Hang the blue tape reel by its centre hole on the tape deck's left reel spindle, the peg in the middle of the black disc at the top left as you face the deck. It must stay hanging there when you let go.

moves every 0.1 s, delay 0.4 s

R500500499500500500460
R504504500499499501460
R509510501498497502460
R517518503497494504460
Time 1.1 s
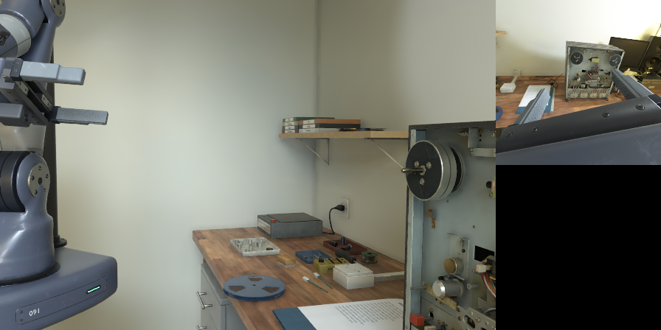C504 R447487399600507504507460408110e393432463

R525526506496491506460
R531532511494489508464
R536535515492488510500
R537533520491489511500
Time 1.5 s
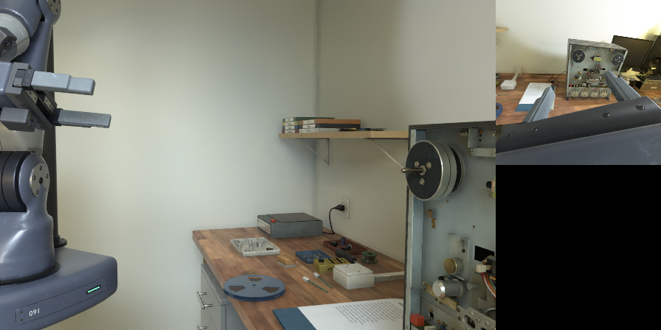C504 R450490400599509508511459410085e392432461

R537530525491490512500
R535527529490491513500
R534526532489492513500
R531524534489493512500
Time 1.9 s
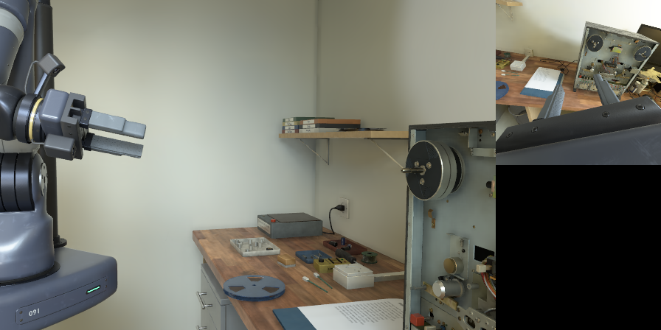C504 R465504405595523522531453417049e388429448

R530522537488493512500
R527521540488494511500
R523521543488495510500
R519520544488496508500
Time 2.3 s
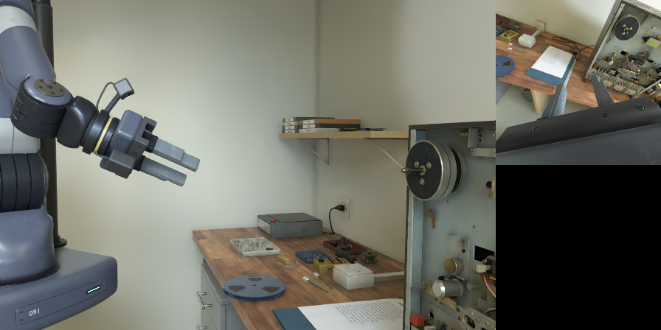C504 R480517419585545529551449431044e388429442

R515520546487497507500
R511520547487497505500
R507521547488497503500
R503521545490498501500
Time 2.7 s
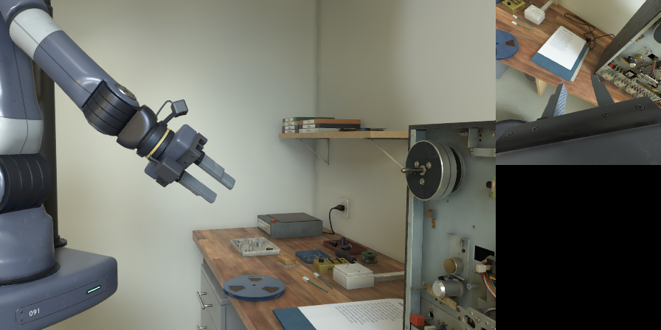C504 R491526437573563527565447446044e391429439

R501520543491498499500
R499520541492498498500
R496523543492497496500
R494525545492496494500
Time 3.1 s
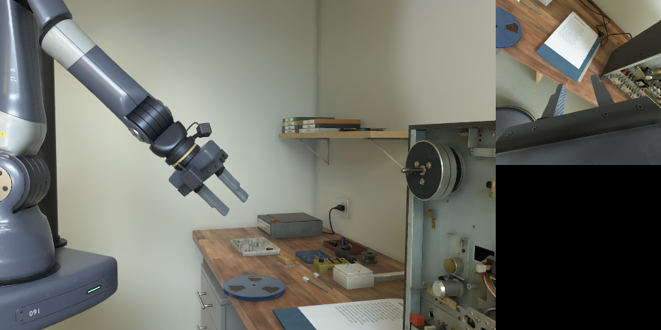C504 R495536457568572516571442459044e399429440

R492526545493496493500
R491526543494496492500
R489528543494496491500
R488529542495495491500
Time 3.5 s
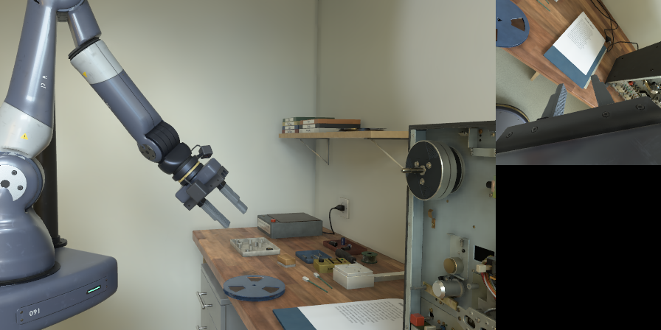C504 R494546476570570509569434470044e412432448

R486529540496494490500
R485529539496494489500
R484531539496494488500
R483530538497494488500
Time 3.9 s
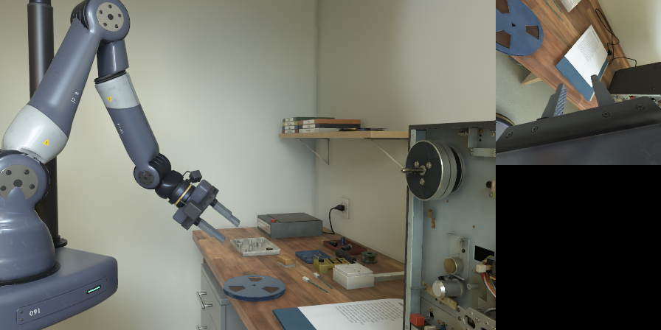C504 R490558496578562506562423482044e424440469

R481531537497494488500
R481530536497493488500
R480531537497493487500
R480530535498493487500
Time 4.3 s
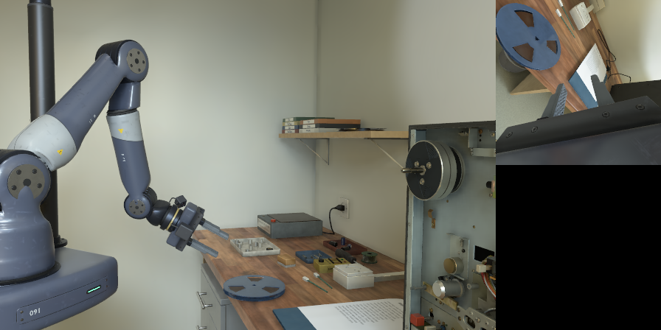C504 R483572513587548510549413492044e428457494

R480527531498493488500
R483523525498494490500
R488517517499496493500
R492510510500497496500
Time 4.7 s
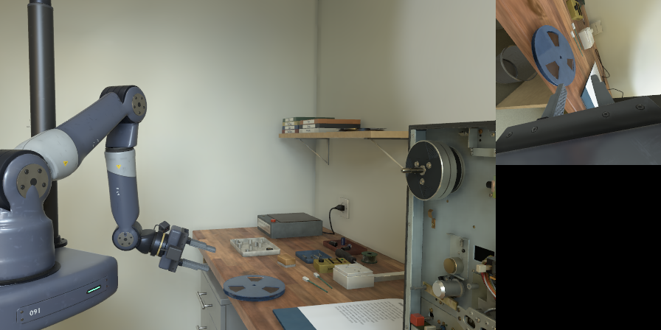C504 R474585529594531518531405500044e421479515

hold
hold
R501499499500500500500
hold
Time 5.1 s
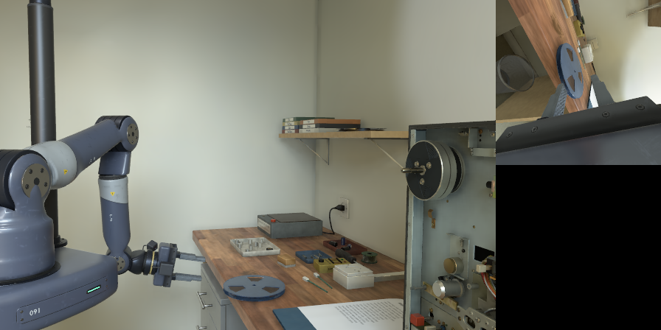C504 R468594539595518524518402504044e414497525

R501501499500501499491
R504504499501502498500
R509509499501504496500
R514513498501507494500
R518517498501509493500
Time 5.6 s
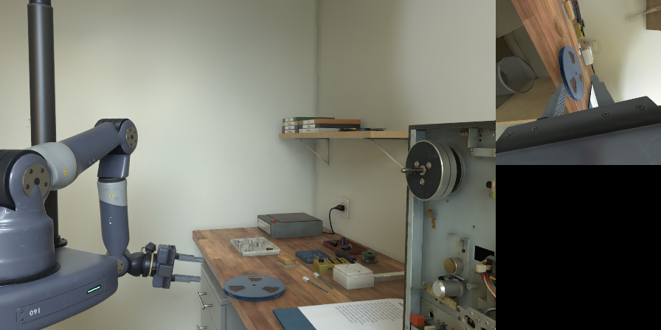C504 R467595540595517525517402505044e413499525

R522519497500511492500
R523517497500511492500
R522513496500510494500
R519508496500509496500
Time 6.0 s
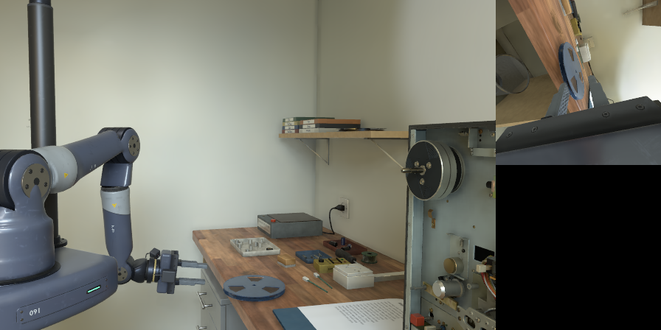C504 R471598540597512519511401503035e415507526

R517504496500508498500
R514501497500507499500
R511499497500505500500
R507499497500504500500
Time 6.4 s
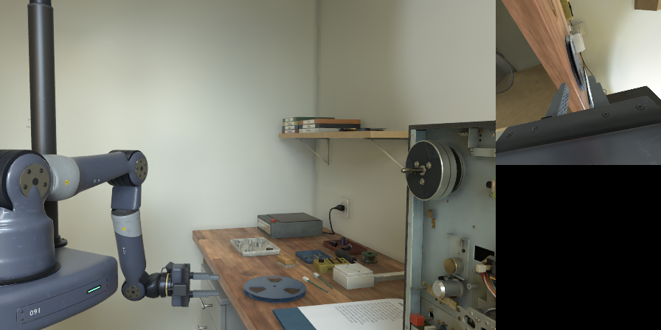C504 R481606539600501503500400502035e420522526

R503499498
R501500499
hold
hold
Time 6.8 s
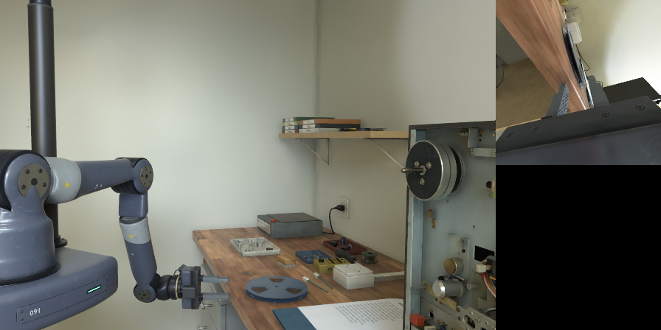C504 R487607538600499492499400502035e423525524

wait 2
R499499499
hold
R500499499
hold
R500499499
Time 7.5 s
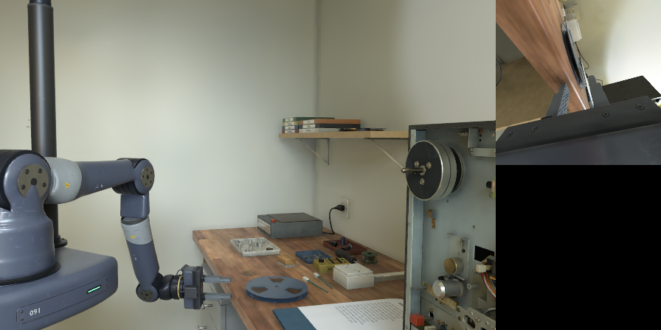C504 R488607538600498491499400502035e424526524

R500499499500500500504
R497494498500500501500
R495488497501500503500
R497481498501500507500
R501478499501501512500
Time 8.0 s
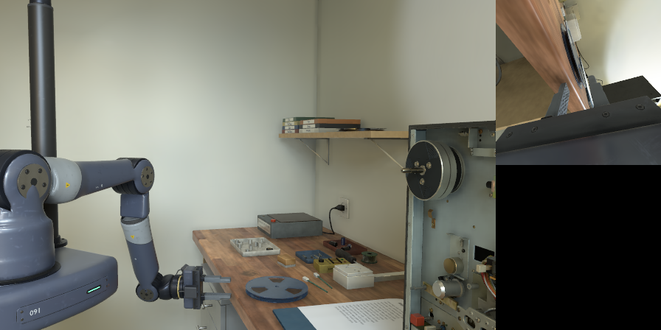C504 R488607537600498491499400502035e424525524

R507476499502501515500
R512478499502500516500
R524484500503500516500
R537491501503500514500
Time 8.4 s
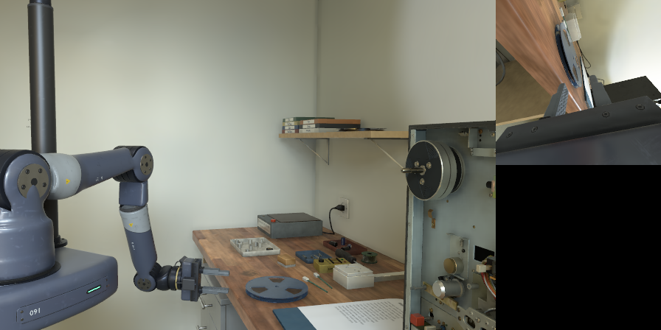C504 R487601537599506491506400501039e423517525

R543496501503500512500
R543497502504499512500
R540500501504499511500
R537504500503500509500
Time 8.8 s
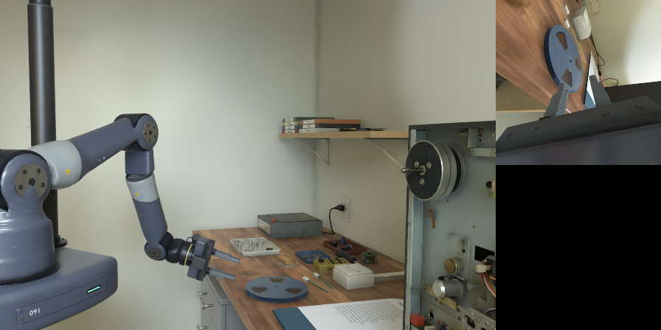C504 R495594537595530491530405498039e428497519

R526511500501500505500
R514515499
R504514498
R499508498501500500500
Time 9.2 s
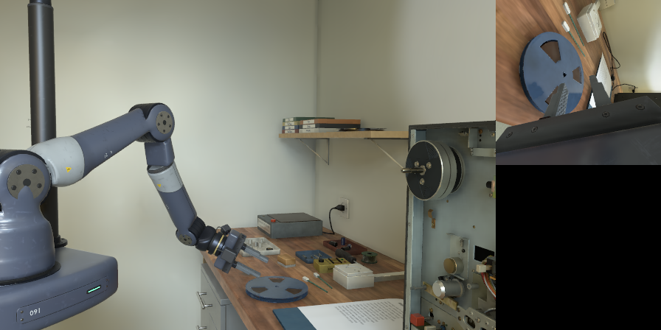C504 R513594538588546493546411493039e440491511

R493504497
R488501496
R484500496
R484500496
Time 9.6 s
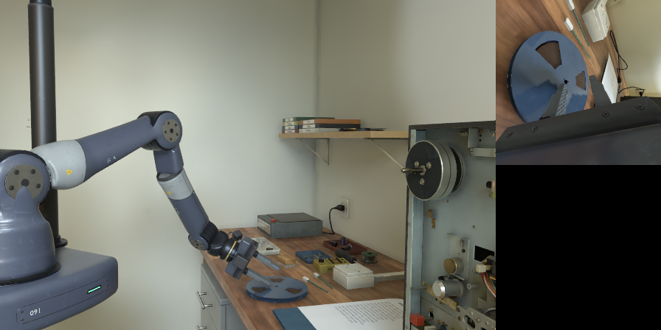C504 R519600538587549493549413493039e445496509

R484501495
R484501494
R483501495
R484501496
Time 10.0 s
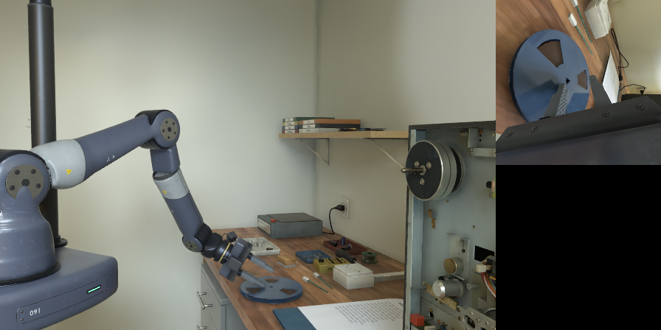C504 R514600537587549493549413492039e443495510

R485500496500500501500
R486499496
R487495497500500500500
R488489499500500499500
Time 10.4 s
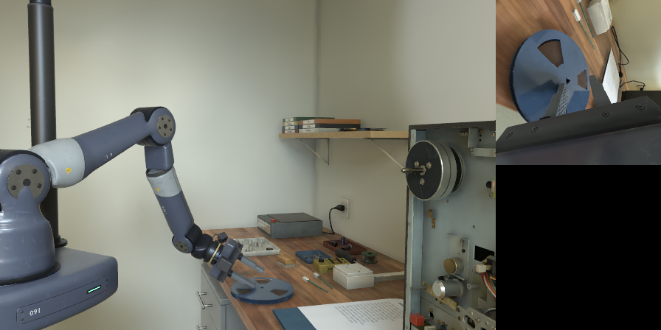C504 R507600535587549493548413492039e440493511

R481489499499500495500
R468493499497500490500
R461498499496501487500
R460500498496501486500
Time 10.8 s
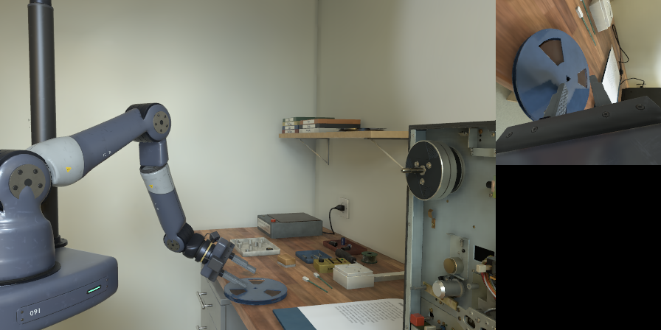C504 R501599534587549493548413492039e437490512

R465504497496500485500
R475507498497500486500
R486513499498500488500
R494516499499500489500
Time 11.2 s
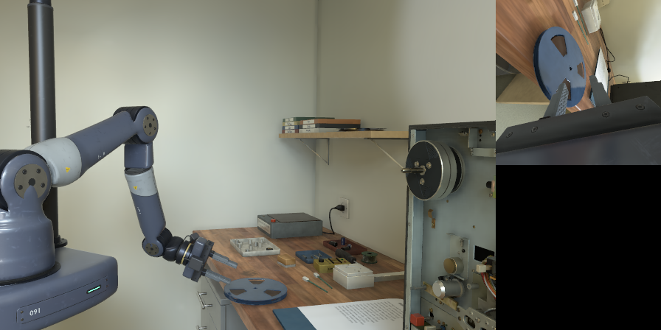C504 R488596534593535491534406496039e428492518

R497517499499500489500
R498517499499500489500
R505513498499500492500
R513508497500500495500
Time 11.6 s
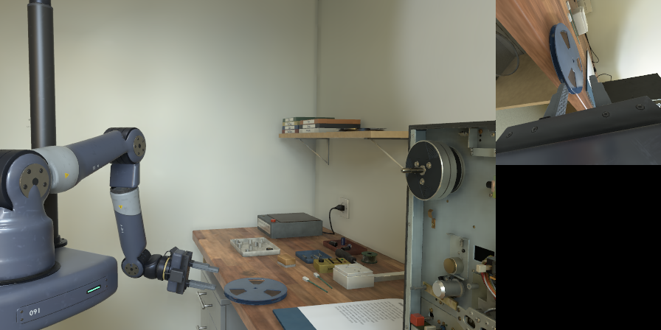C504 R478600533598515491515401501039e418505525

R519504497500500497500
R520501497
R518499497
R516499498
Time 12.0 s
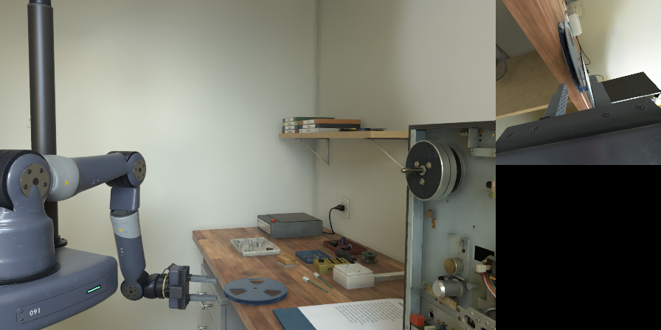C504 R479607533600501490501400502039e418521526

R510499499
R504499499
hold
hold
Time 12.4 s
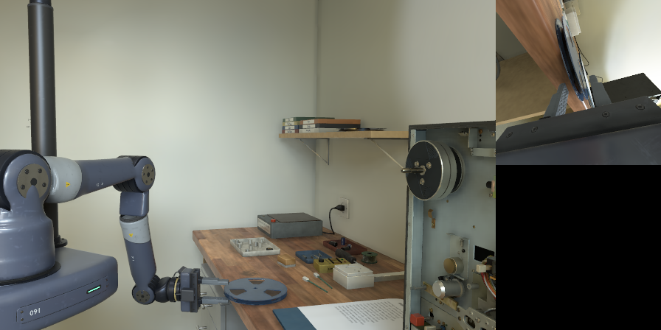C504 R487607532600499490499400502039e425524524

R499500499500500500460
hold
R500499499
hold
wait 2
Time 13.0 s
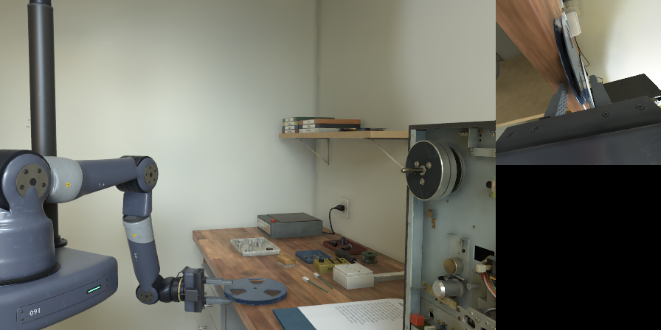C504 R489607532600499490500400502039e427524523

hold
hold
hold
hold
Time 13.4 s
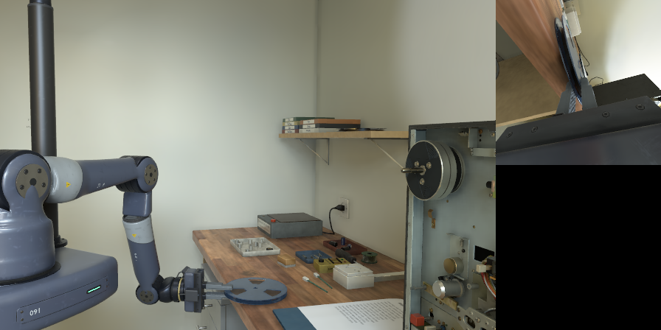C504 R489607532600500490500400502012e427524523

R498491500
R496482499
R494470495501501498500
R493462490503503496500
R497458482505507493500
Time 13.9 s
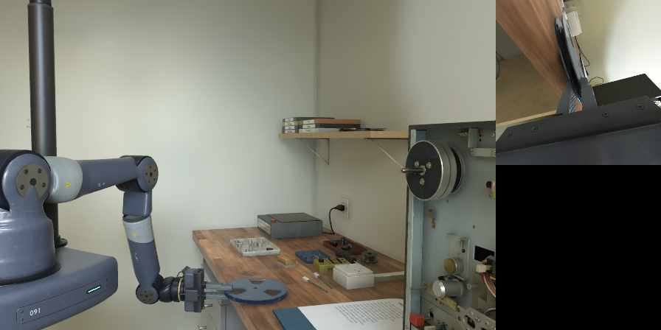C504 R489607532600500490500400502012e427524523

R504459474507511490500
R510465470509512489500
R514472470509512489500
R516475469509512489500
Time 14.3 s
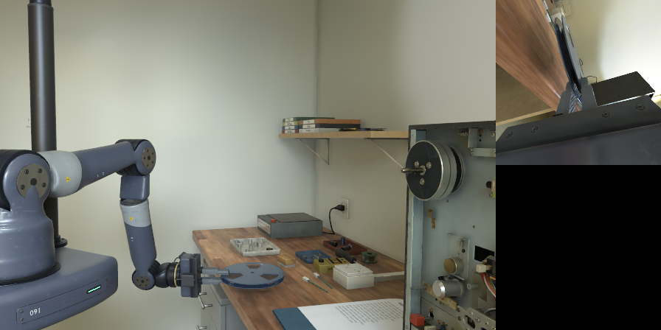C504 R487594529599497487497400499012e425513524

R517477469509512489500
R518478467510512489500
R518479467510511489500
R517480464510510488500
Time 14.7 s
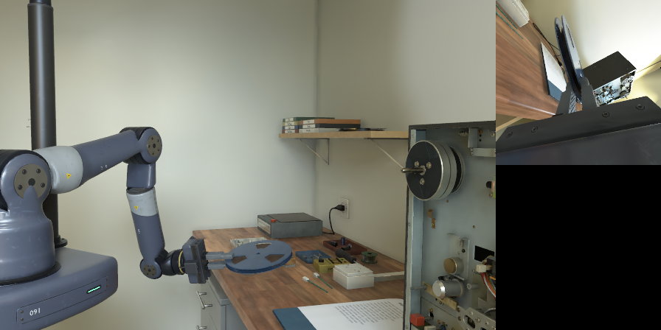C504 R491579517594485469481403489012e430505520

R517480463509510488500
R517480463509510489500
R517480461510510488500
R517480459510509487500
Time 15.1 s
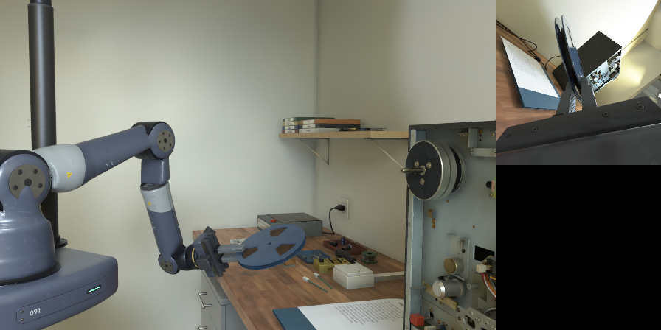C504 R499570503583477450463410479012e439502515

R517480457510509487500
R515479455509508487500
R515478454509507486500
R514478454509507486500
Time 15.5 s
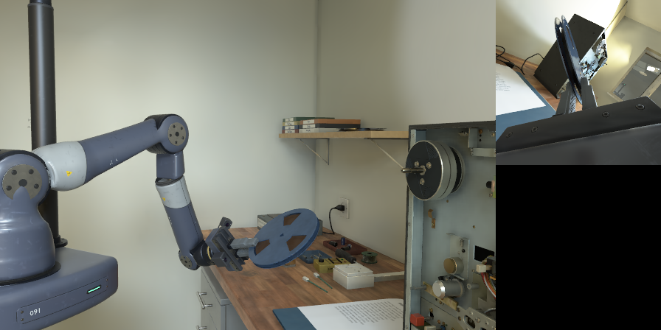C504 R507562486570472434444421473012e449498506

R513477453508506485500
R512477452507505485500
R512478453506505485500
R512477454505505485500
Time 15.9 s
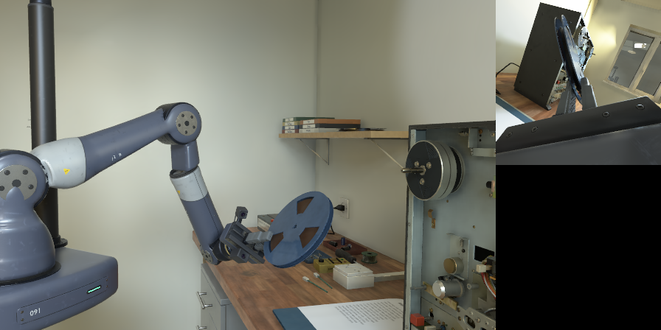C504 R515553467556471423427438470012e458492494

R513476454503504485500
R515475454502503485500
R516476457501503485500
R519475458499503485500
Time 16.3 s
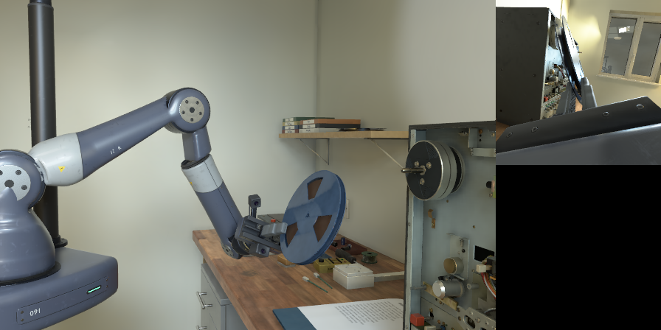C504 R521544447543469415413460471012e465485480

R522475461497502487500
R525476465496502487500
R525478472495502488500
R525484483495501491500
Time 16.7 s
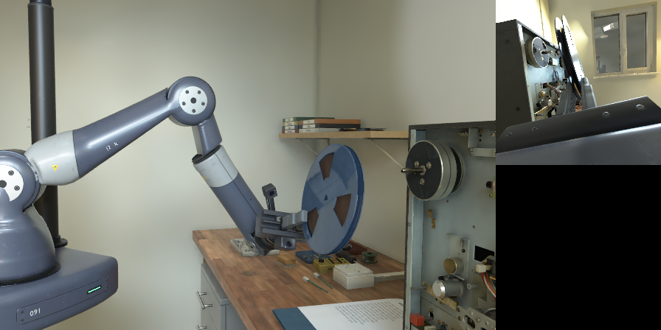C504 R528534427530463412405481475012e470482465

R523490493496501495500
R520496501
R515499504
R507499504500499500500
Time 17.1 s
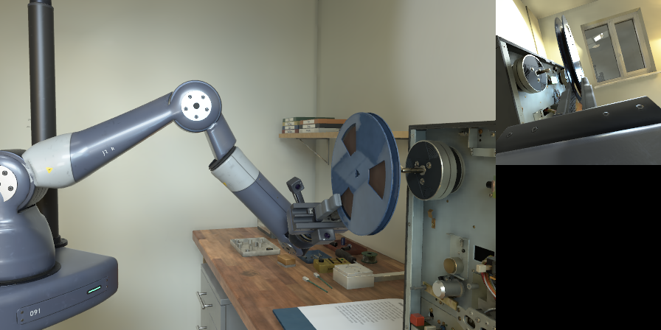C504 R540524413519454413402498479012e474485454

hold
hold
R499498499499500500500
hold
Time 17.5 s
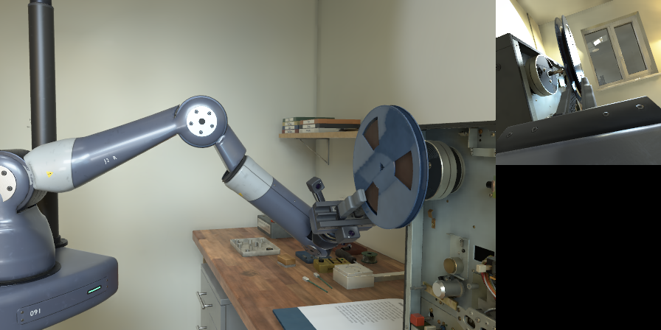C504 R548523413518452414402500480012e477492452

R499499500
R503501503500501501500
R507503506
R509502505499500501500
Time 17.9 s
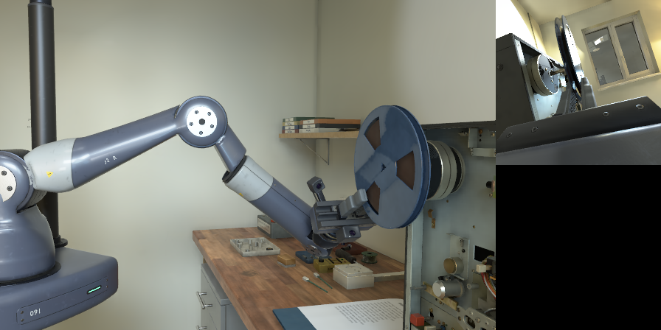C504 R548523414518452414402500479012e477493452

R507500502
R505498501
R503499500
R501498500
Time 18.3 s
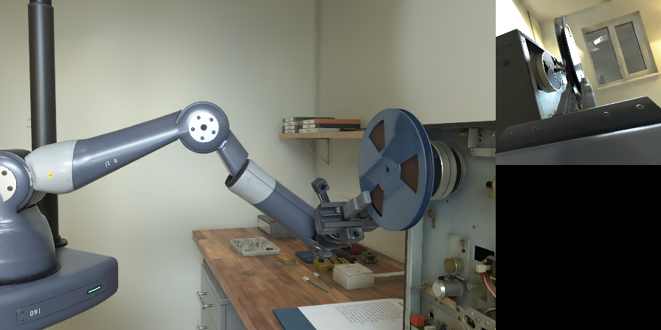C504 R551525415518452414402499480012e478495453

R499497499
hold
R499497500
hold
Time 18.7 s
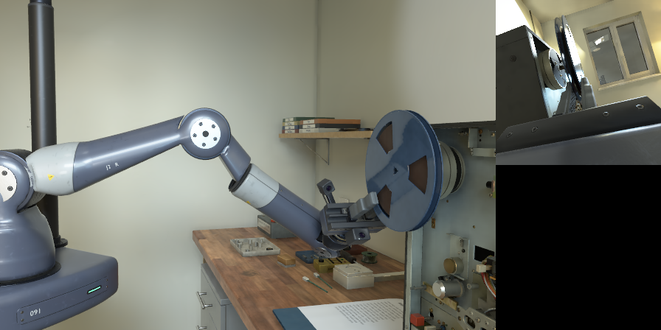C504 R553525416518452414402498480012e479498453

hold
R499498501
R499499501
R499500500
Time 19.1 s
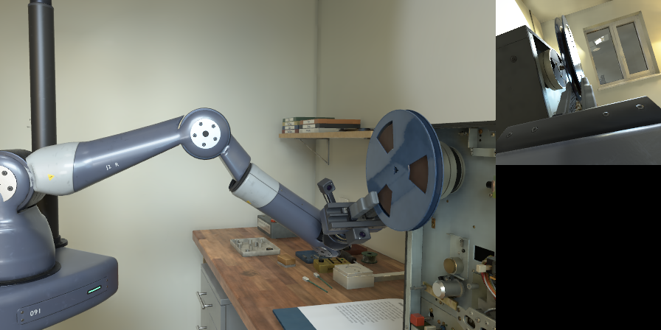C504 R554525416518452414402498480012e479498453

R499500499
R499500498
R499499498
R499498497
hold
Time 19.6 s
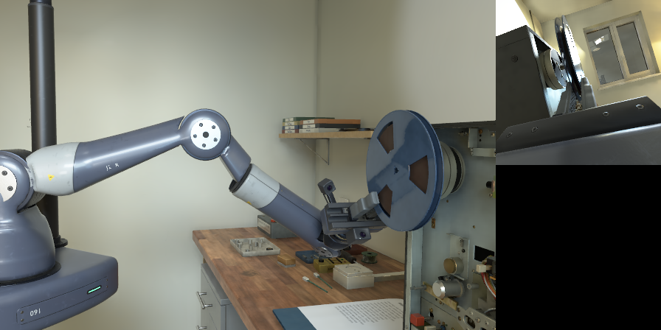C504 R554525416518452414402498480012e479499453

R499497498
R499496498
R499497499
R500498500
